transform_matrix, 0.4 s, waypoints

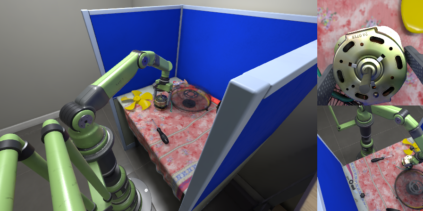R 471 190 63, -21 -8 -97, -38 92 0, 98. Camera 47 -410 646, 42 63 -65, 83 -56 0
matrix: -0.900 -0.383 -0.208 0.471 -0.374 0.924 -0.083 0.190 0.224 0.003 -0.975 0.063; gripper: 0.098

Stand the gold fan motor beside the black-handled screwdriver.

matrix: -0.893 -0.381 0.239 0.437 -0.367 0.925 0.101 0.176 -0.260 0.003 -0.966 0.080; gripper: 0.089
